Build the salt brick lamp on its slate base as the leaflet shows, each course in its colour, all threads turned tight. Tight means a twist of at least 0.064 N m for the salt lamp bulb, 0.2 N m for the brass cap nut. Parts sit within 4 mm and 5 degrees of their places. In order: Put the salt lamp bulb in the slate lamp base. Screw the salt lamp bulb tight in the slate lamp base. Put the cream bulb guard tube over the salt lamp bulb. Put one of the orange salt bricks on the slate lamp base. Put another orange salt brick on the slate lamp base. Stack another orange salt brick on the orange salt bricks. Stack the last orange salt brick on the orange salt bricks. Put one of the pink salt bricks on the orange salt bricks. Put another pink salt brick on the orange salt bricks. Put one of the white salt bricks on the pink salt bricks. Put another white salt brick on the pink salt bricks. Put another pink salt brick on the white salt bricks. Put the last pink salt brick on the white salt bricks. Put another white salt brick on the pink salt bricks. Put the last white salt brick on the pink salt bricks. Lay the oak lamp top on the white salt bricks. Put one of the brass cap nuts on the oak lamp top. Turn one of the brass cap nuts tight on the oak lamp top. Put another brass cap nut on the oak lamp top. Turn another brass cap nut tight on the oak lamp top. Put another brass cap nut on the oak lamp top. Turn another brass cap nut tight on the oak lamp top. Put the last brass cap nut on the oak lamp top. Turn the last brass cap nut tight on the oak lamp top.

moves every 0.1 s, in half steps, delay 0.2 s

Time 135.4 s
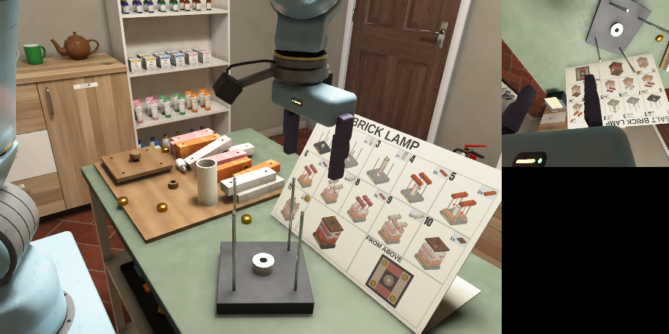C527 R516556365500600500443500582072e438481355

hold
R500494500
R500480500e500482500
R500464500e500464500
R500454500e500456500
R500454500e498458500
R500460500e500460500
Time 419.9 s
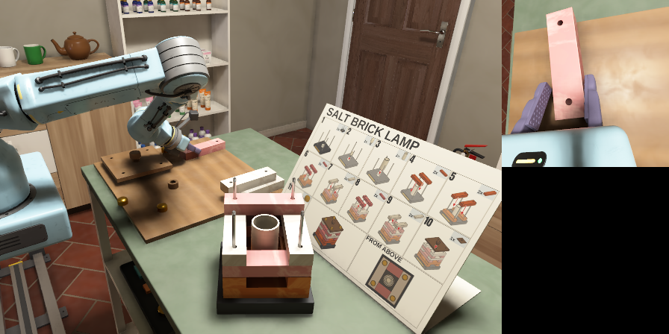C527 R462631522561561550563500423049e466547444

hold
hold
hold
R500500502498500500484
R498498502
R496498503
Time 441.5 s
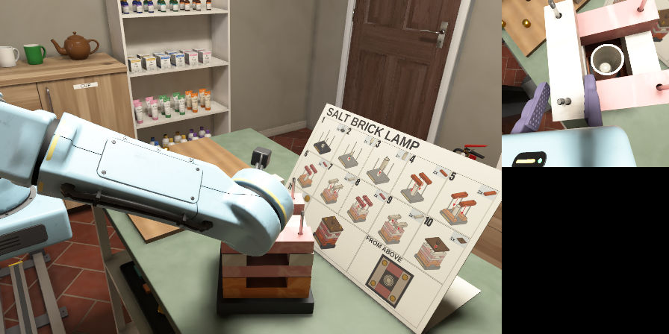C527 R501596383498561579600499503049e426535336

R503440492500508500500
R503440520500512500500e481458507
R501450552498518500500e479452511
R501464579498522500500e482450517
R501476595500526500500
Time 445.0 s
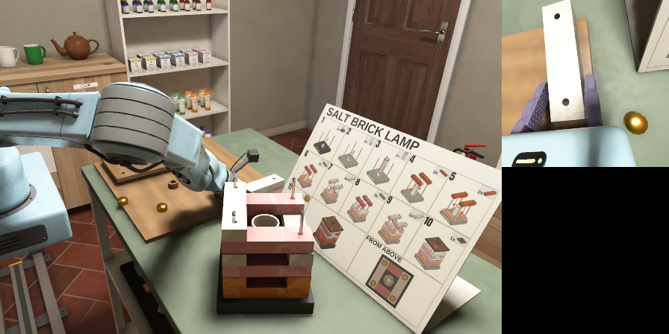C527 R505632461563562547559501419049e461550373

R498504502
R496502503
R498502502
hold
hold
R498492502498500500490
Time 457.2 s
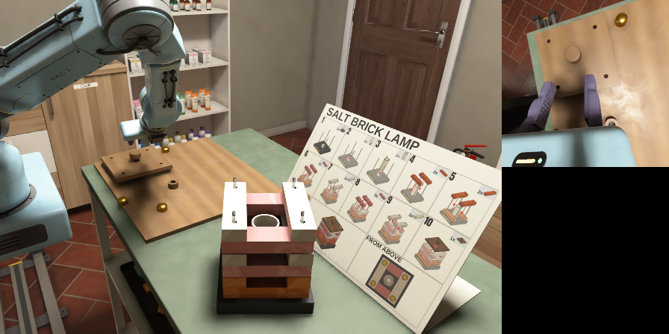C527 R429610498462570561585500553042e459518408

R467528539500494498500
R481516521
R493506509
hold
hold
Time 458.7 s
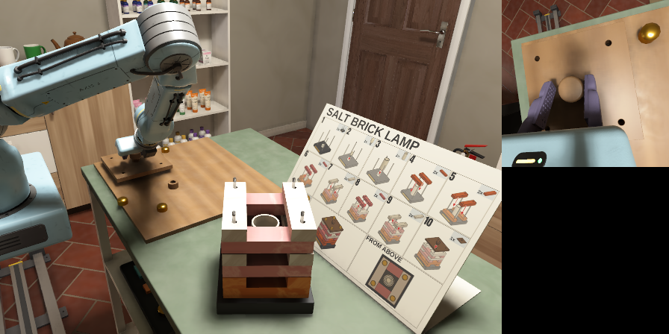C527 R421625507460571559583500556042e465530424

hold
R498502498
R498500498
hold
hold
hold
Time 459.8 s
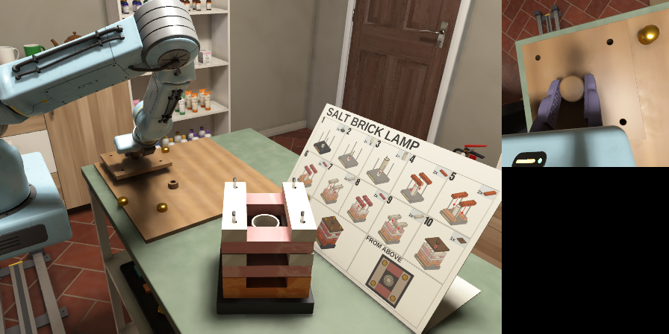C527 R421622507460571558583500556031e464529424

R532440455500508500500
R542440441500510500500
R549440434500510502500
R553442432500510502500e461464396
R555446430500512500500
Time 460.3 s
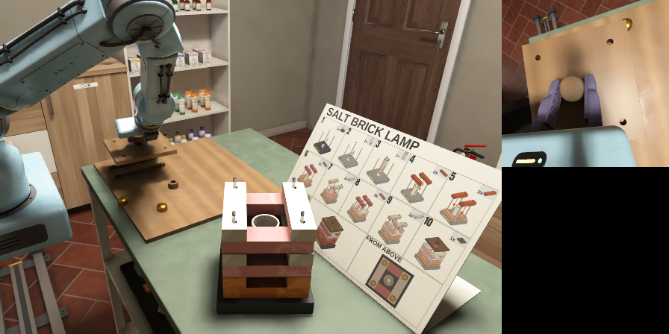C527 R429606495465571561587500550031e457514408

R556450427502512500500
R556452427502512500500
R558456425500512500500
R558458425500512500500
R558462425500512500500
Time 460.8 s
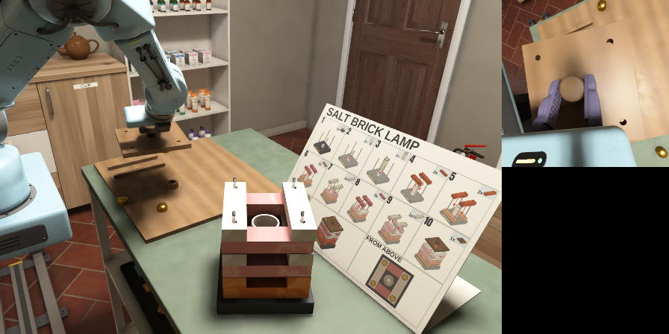C527 R445591474472571565592500540031e444504382

R560466423500512500500e453492442
R561468421500512500500
R563472420500512500500
R563474420500512500500
R563478418500512500500e475510463
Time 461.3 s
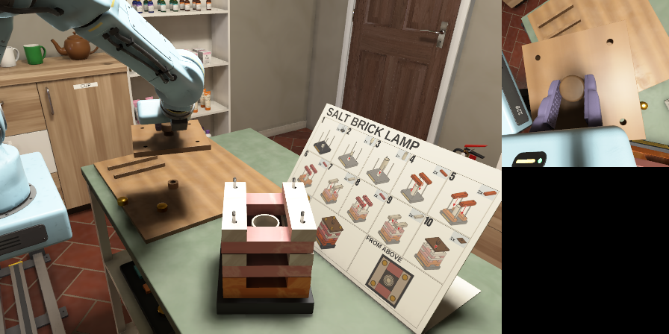C527 R463581450480571568596500528031e428500363

R563482418500512500500
R563486418502512500500
R565488418500512500500
R565490416500512500500e497520476
R565492416500512500500e502526473
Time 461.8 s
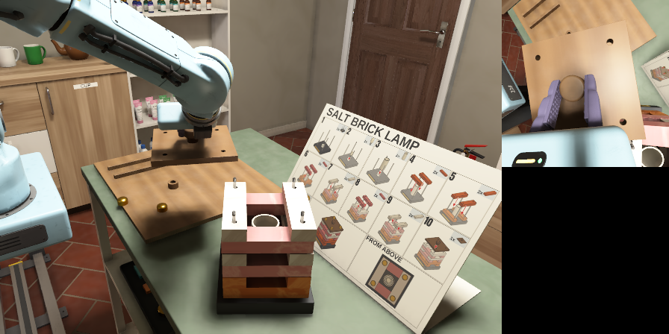C527 R479576429487570570598500518031e423502356

R565494414500512500500e507528479
R563496420500512500500e510526484
R556498427500512500500e512526488
R544498443500508500500
R531498461500506500500
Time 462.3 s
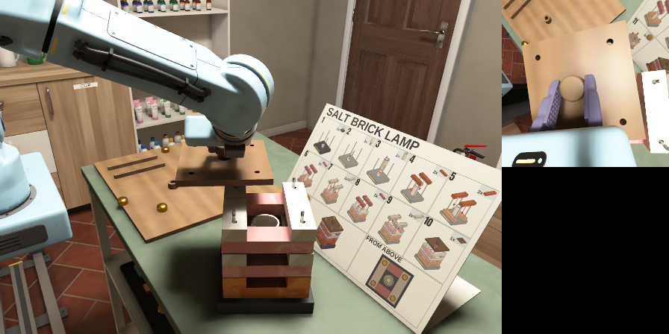C527 R496574406495571571600500507031e424509350

R516500482
hold
hold
R500498502
hold
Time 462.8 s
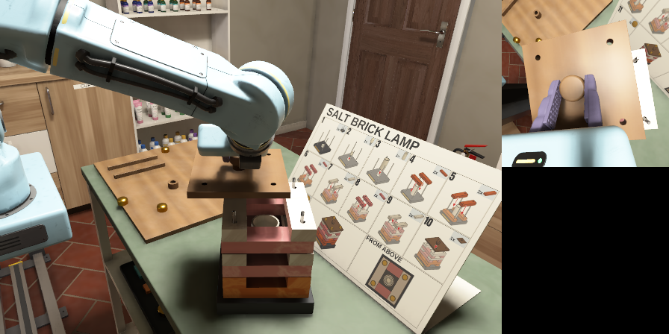C527 R501575399497571571600500503031e426512349

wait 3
R517504492
R536510485
R550516479502502500500
R550520479
R536518485
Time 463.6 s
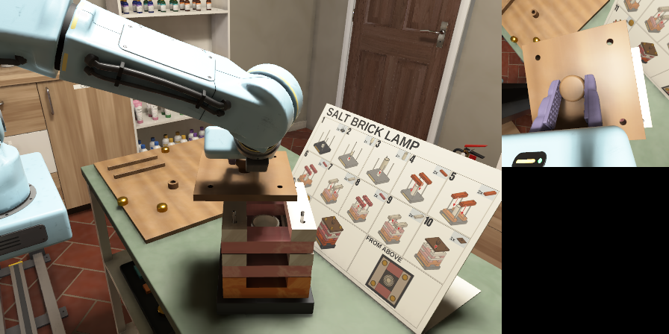C527 R505576397497571571600500503031e429515350

R519514493
R508506497
hold
hold
hold
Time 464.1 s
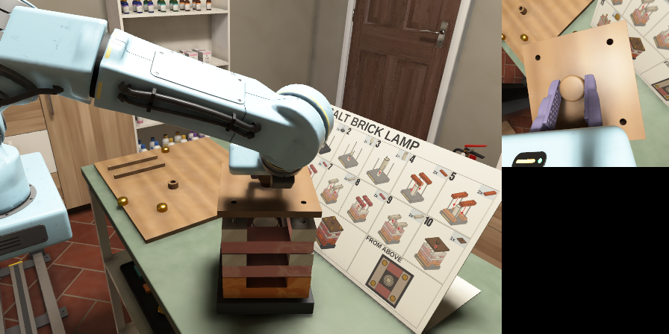C527 R513580394498570571600500502031e435521351

R500500498
R498504498
R498508500
R500510500e501510494
R500508500
R500508500
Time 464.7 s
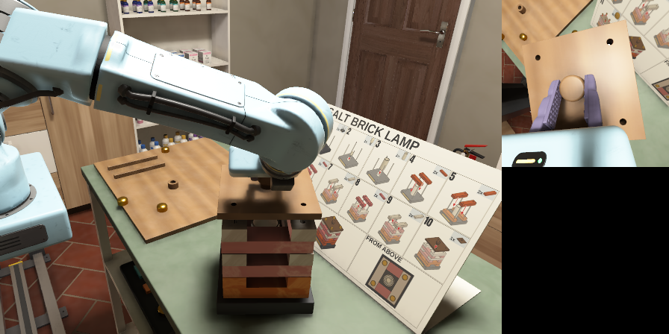C527 R513581393498570571600500502031e435522351

R500510500
R500510500
R500508500
R498508500
R500508500
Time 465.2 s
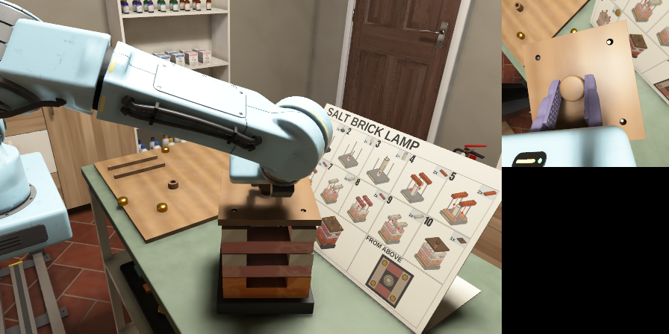C527 R513584393498570571600500502031e436524350

R500508498
R500508500
R500508500
R500508500
hold
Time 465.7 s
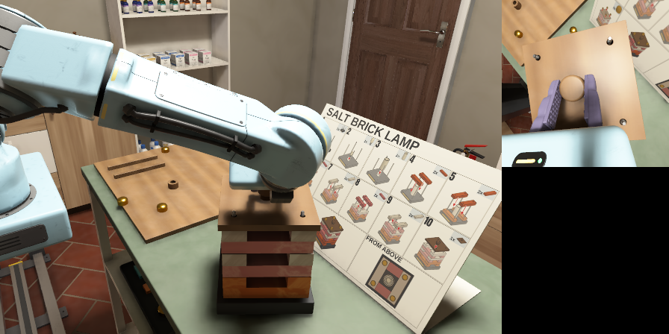C527 R513586393498570571600500502031e436525350

R500500500
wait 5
R500500500500500500510
R502500500500500500509
hold
hold
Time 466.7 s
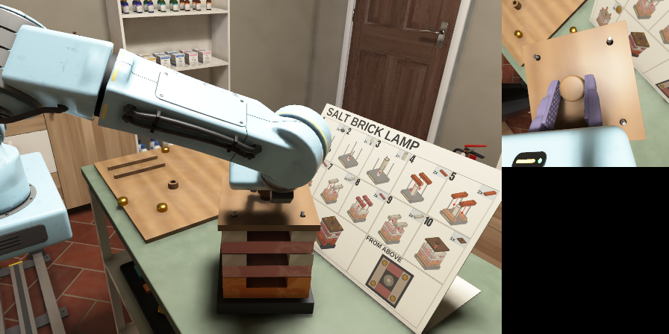C527 R513586393498570571600500502036e436525350

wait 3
R501482494500500500497
R501462490
R491450493496494499500
R478450503494486499500
R457464526488476500500
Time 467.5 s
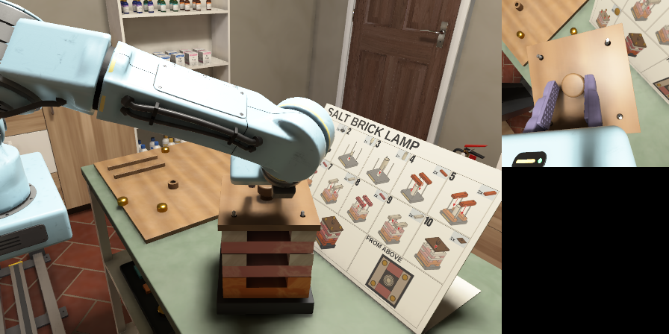C527 R513581392498570571600500503037e435521351

R440484547484466498500e485454522
R428500563481460495500e485454524
R423512568481456495500e488454530
R421520570481454493500e491456536
R425528567480456491500e495460539
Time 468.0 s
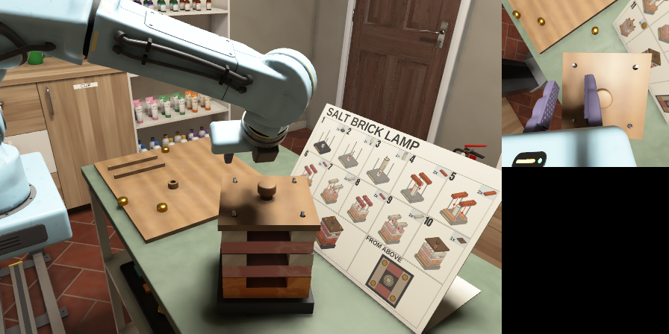C527 R501575401484579560596499527037e432511356

R426534565480456489500e497466539
R428538565482456488500e504470542
R432546564484456486500e508476543
R436552560484456484500e514482544
R437556557486456484500
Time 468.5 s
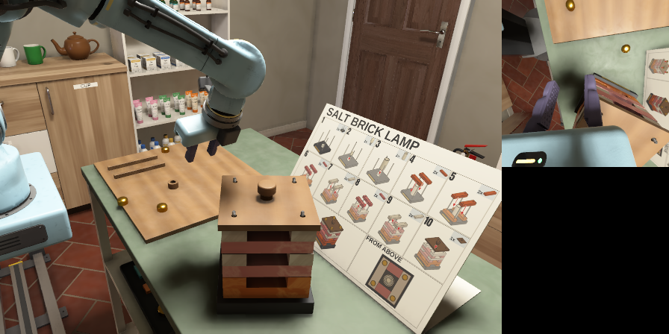C527 R480583420472590534576499565037e431500366

R439562557488454484500
R445566552489456481500
R449570552491456481500e533502564
R450572549493456481500e538510571
R452576549495456478500e539510587
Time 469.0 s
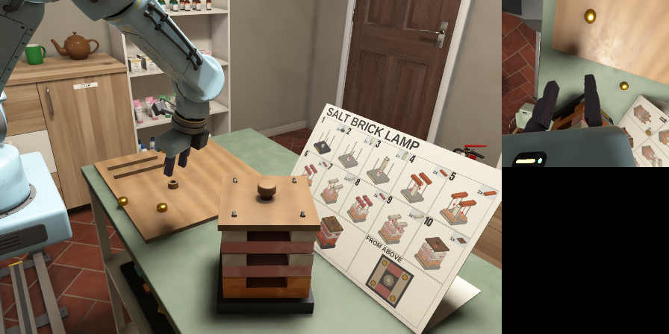C527 R463600436478597511542499591037e437497381

R458574546497458478500e536510600
R463570542497462480500e533514602
R470556533498470484500
R479538521499480490500
R489520510499488494500
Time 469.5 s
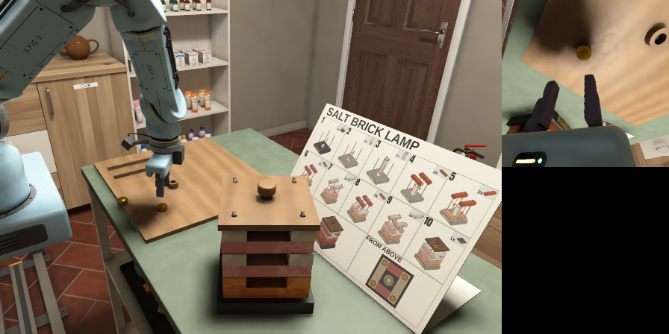C527 R451621450495600501502500600037e448501405

hold
hold
hold
R502512500
R502524502
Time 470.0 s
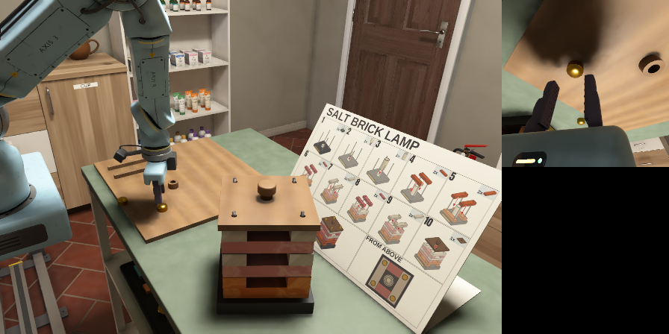C527 R448626453500600500492500600037e450503413

R502532502
R504532499
R502526500
R502518502
R500510500
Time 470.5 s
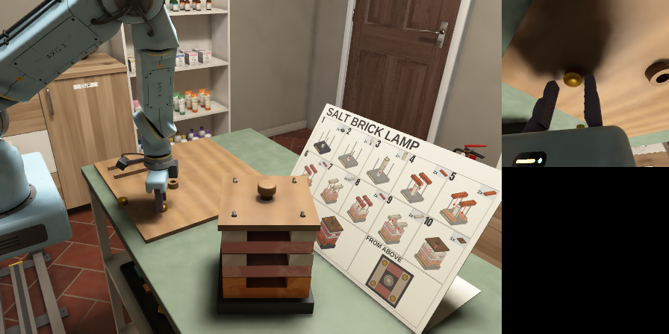C527 R449632453500600500492500600037e454508415

R500502500
hold
hold
R499500496502500500481
R499500494
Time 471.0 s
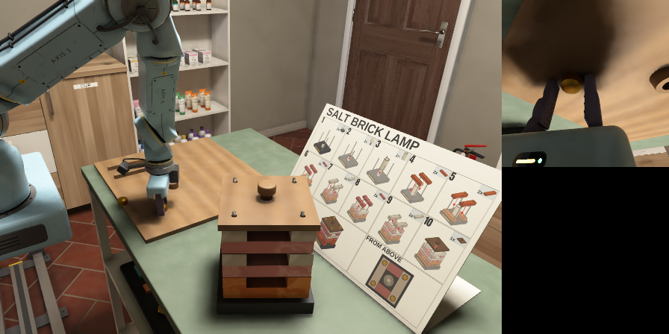C527 R449635453500600500492500600037e455511416

R499500494
R499500496
hold
hold
R500500500500500500490
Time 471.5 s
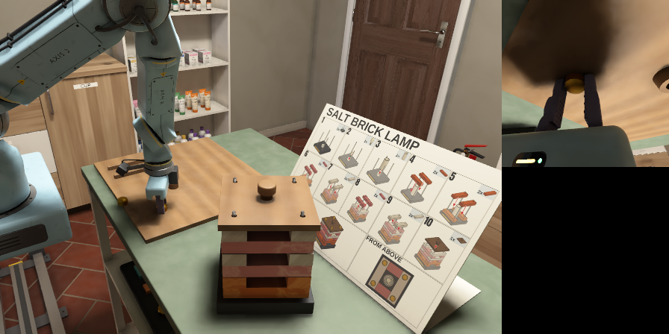C527 R449635452500600500492500600025e455511415

hold
hold
hold
R502488500
R502474498500496500500
R503460493500482500500
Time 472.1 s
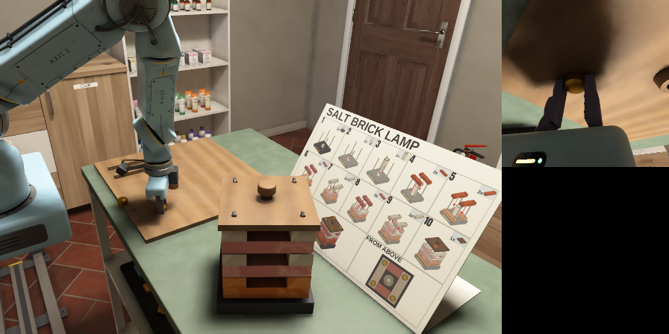C527 R449635452500600500492500600025e455511414

R508450489500470500500
R512446484500458500500
R514450482500450502500e469468454
R516454482498448502500e476478443
R519454479500444500500e474480447
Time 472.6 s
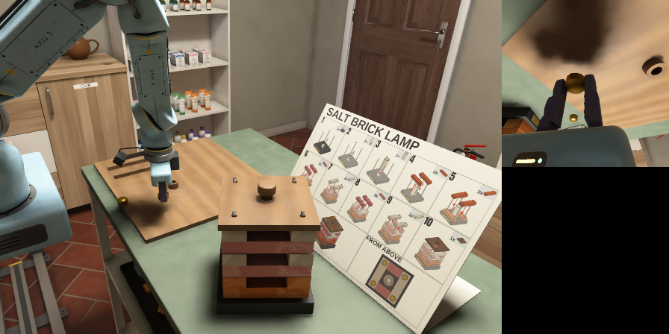C527 R451624449500600501471500596025e447499411

R519454479500442500500e471478452
R519454477500442500500e471482452
R521456475500442500500
R520454473500440500500
R522454473500438502500
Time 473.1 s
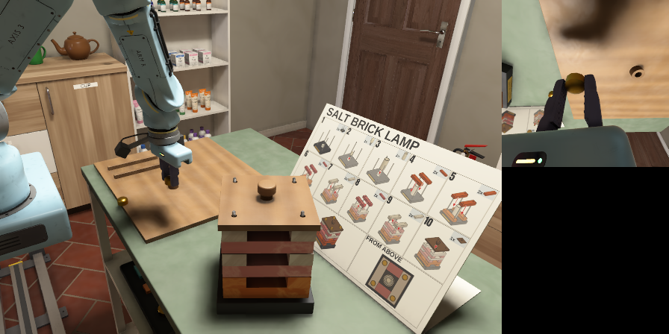C527 R456610444500600500427500568025e439493397

R526454470500436502500
R528456468500434500500e474498447
R529458466500432500500
R531458463500432502500
R533462461500432502500
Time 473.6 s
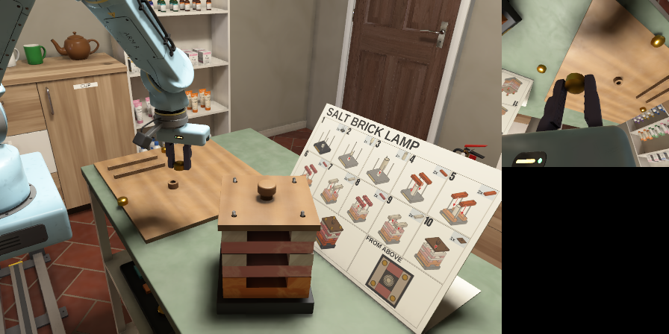C527 R462598435500600500401500516025e431490384

R535466459502432500500
R538470456502430500500e486514456
R538472454500430500500e492518459
R542478452500430500500e495520462
R544482451500428500500e503536451
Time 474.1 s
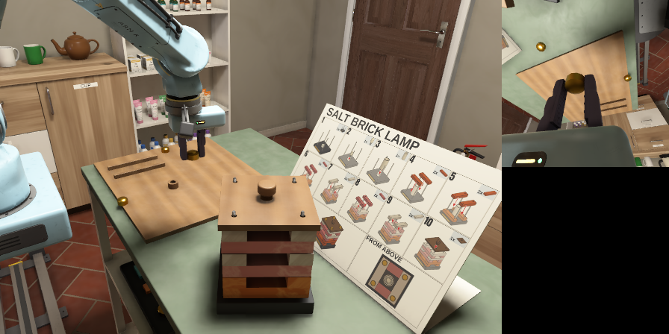C527 R471587424500600501412500453025e425492372

R545486449500426500500e507544449
R543492447500430500500e507534463
R537496458500440500500e505522477
R526498468500456500500e504516487
R516500482500474500500
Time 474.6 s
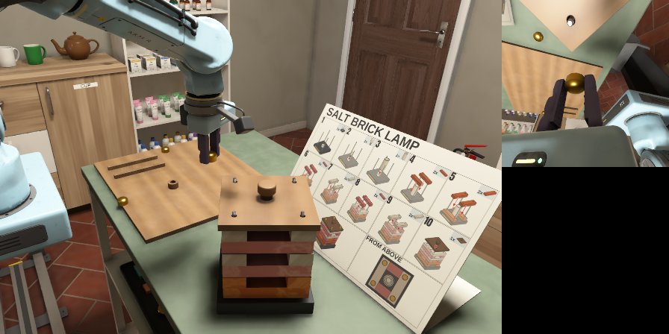C527 R484583409500600500466501406025e426502359

hold
hold
hold
hold
hold
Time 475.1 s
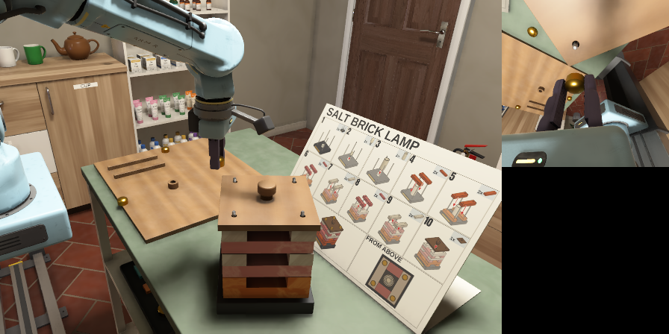C527 R487583406500600500482500402025e426503358

hold
R511502494
R525508490
R533514487
R534516485
R525514488
R513510494
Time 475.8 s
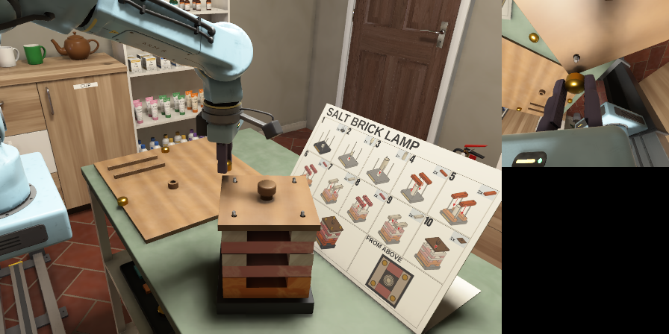C527 R491584404500600500481500402025e429505358

hold
R502500500
hold
R500500500
hold
R500504500
